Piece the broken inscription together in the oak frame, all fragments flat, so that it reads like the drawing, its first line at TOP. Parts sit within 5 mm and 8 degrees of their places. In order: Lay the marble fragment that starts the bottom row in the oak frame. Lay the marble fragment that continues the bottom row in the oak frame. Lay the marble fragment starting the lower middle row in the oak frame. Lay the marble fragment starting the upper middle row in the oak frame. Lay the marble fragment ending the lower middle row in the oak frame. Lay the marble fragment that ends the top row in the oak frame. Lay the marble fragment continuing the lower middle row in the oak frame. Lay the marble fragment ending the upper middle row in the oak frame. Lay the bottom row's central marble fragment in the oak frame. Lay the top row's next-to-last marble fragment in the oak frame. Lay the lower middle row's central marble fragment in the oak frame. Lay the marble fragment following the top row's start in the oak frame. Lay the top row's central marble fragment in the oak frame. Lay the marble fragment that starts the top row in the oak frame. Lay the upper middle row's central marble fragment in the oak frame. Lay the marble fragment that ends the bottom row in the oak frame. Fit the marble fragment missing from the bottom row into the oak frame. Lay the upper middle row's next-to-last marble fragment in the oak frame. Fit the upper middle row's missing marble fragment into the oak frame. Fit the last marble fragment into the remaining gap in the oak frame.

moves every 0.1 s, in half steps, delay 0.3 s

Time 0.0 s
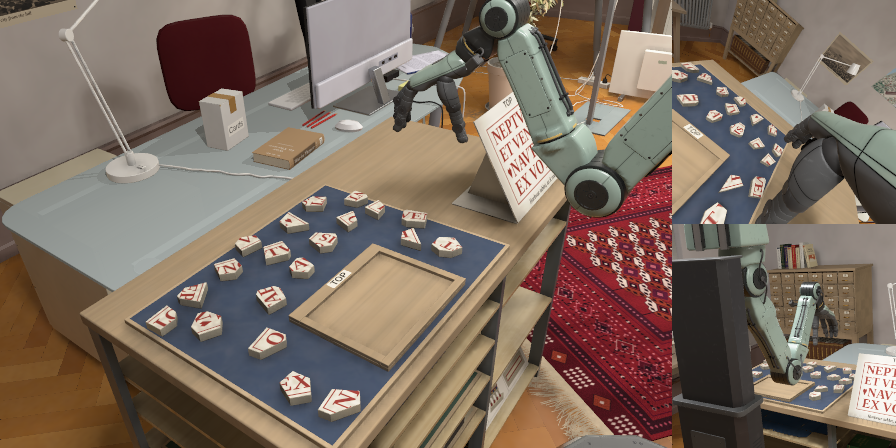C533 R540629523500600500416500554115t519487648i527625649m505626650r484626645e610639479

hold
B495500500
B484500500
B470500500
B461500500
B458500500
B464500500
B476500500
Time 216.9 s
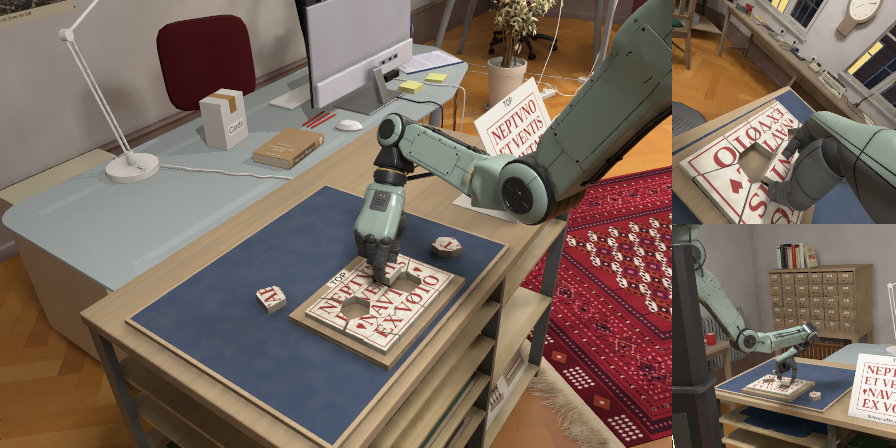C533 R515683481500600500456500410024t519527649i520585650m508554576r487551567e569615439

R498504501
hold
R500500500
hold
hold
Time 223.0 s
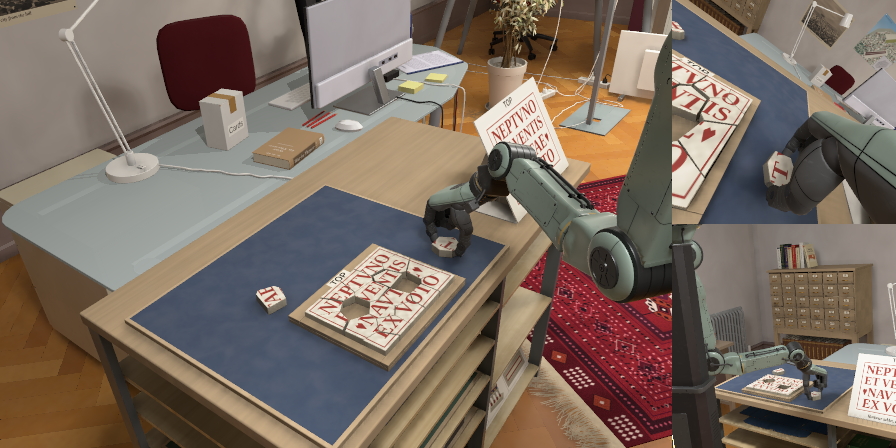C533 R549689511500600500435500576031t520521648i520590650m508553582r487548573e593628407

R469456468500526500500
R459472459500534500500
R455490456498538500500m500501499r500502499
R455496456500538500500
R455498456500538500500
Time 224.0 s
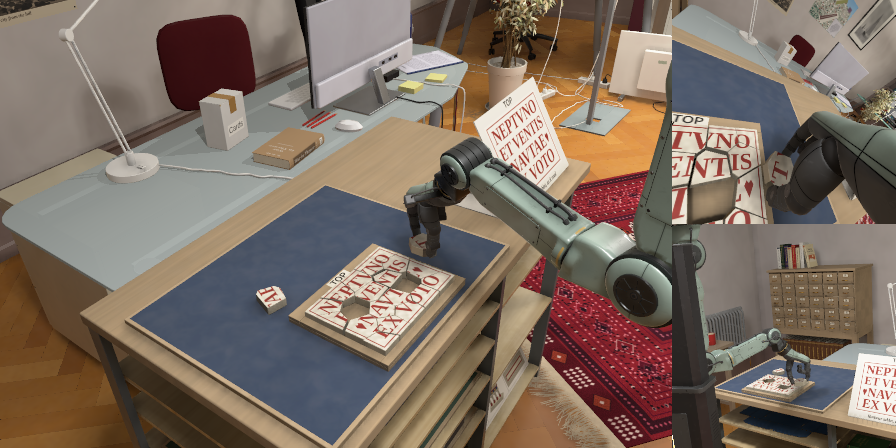C533 R533677495501600500476500597032t520521648i520590650m508554576r487552567e596628397

R443498445498548500500
R438500442498550500500
R435500439498554500500
R430504433498558500500
R428506431498560501500
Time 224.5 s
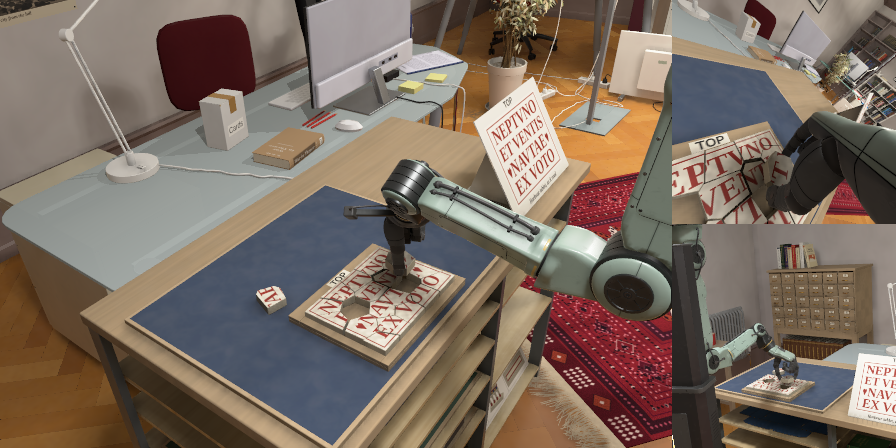C533 R520677481500600501517499599032t520521648i520590650m508554576r487552567e590628402

R440510440496550499500
R455518456496538499500
R475518475496522501500
R492510492
R500504500
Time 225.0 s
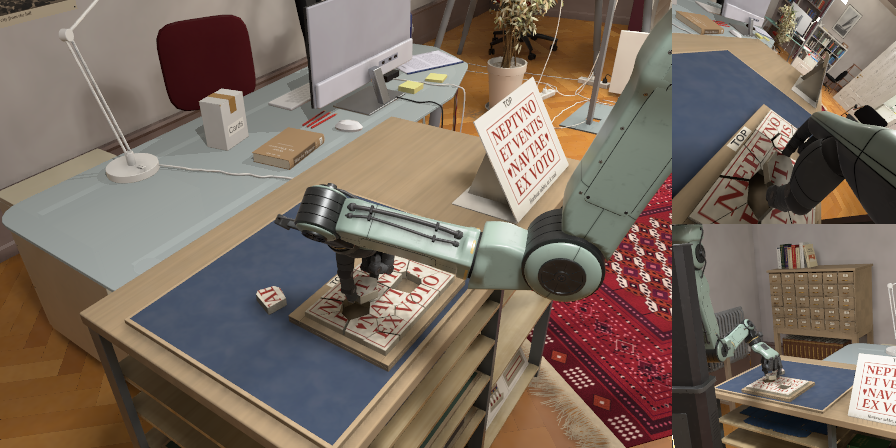C533 R502679463501600501564499577032t520521648i520590650m508554576r487552567e567623408

hold
hold
hold
hold
hold
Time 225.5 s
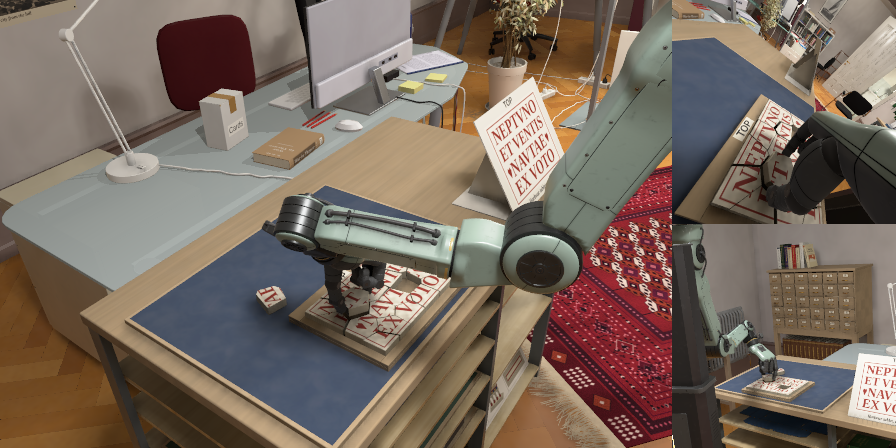C533 R499682460500600500571500570032t520521648i520590650m508554576r487552567e561621409

R500502500
R500504500
hold
R500502500
R500504500
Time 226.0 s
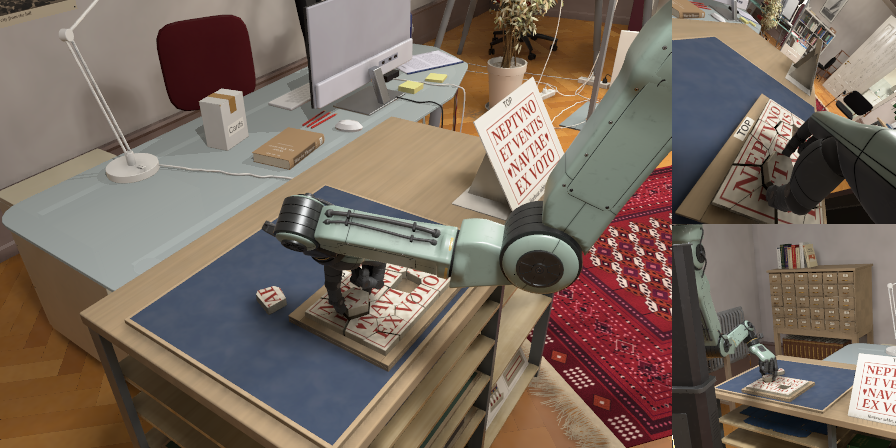C533 R498682460500600499571500570032t520521648i520590650m508554576r487552567e561621409

R500504500
R502504500
R502504500
hold
R500500500
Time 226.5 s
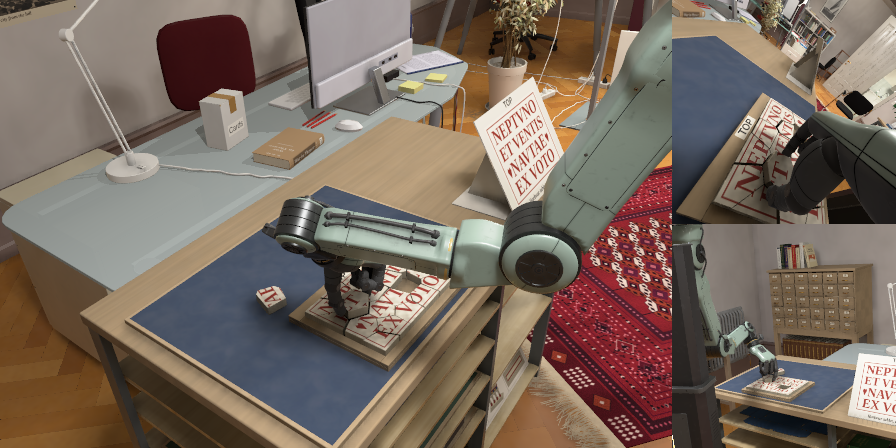C533 R498683460500600499571500570032t520521648i520590650m508554576r487552567e561621409

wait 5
R500502500t501510499i501491499
Rt500501500i500499500
Rt500499500i500501500
hold
Rt500499500i500501500
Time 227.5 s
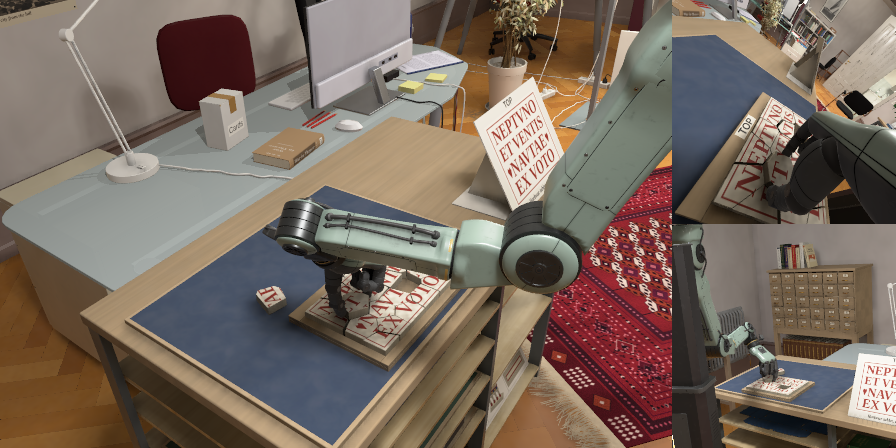C533 R498684460500600499571500570032t520521649i520590650m508554576r487552567e561621409

Ri500502500
R500496500t500498500i500504500
R500490500500496500500
R496482501500490500500m500499505r500498504
R489480502500480500500m500498509r500497507
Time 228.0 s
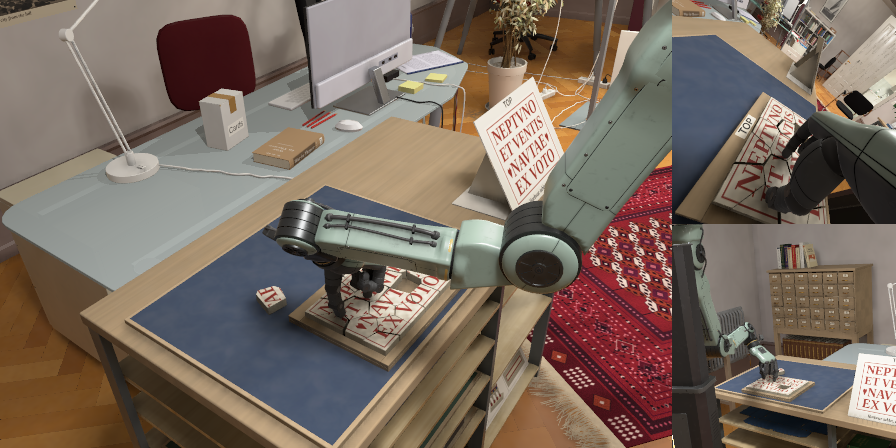C533 R498684460500600500571500570035t520519649i520591650m508554576r487552567e561621409

R482486506500462500500m500498509r500497508
R473494510500446500500m500499508r500499507
R465498510500432500500m500500505r500499505
R460498513500422500500
R460500513501420502500m500500502r500500502
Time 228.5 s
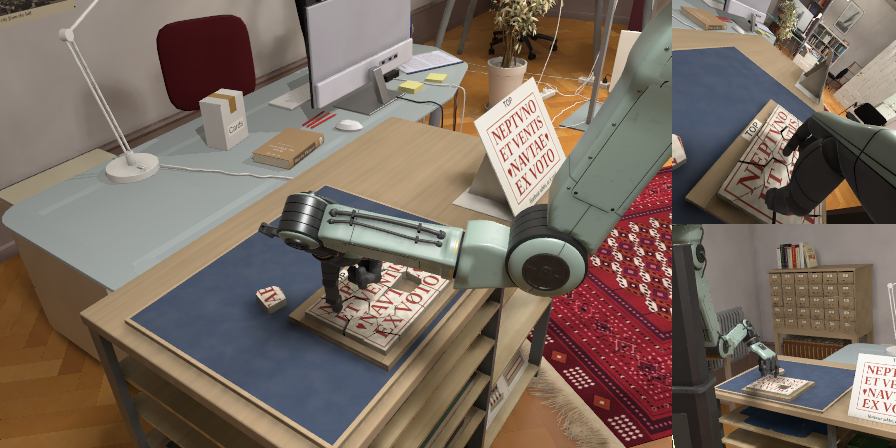C533 R496680461500600499558500582037t520517649i520595650m508552584r487549574e564622408

R462500513501420502500m500500501
R464500514501424502500
R466500512500430502500
R467500510500434502500
R469500511499438504500
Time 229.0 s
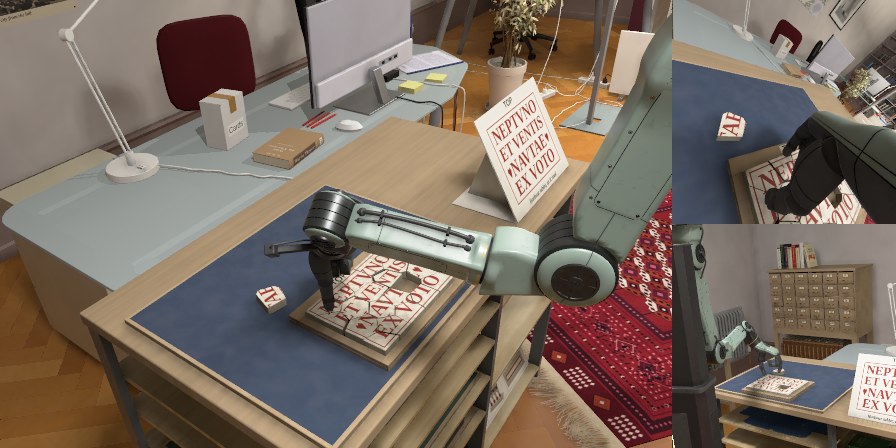C533 R486680464502600500490501600037t520517649i520595650m508552589r487548579e573625406

R470500511499442504500
R471500509501444502500
R473500510500444502500
R473500510500444502500
R470498511500444502500
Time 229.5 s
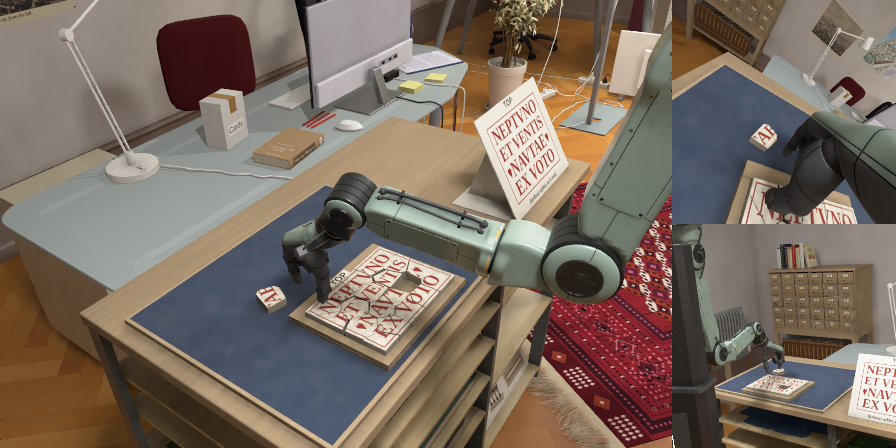C533 R476680467501600500434501575037t520517649i520595650m508552589r487549579e576625408

R471500509498444501500
R471500509498444501500
R470500511500442502500
R470500511500440502500
R469498511498438500500
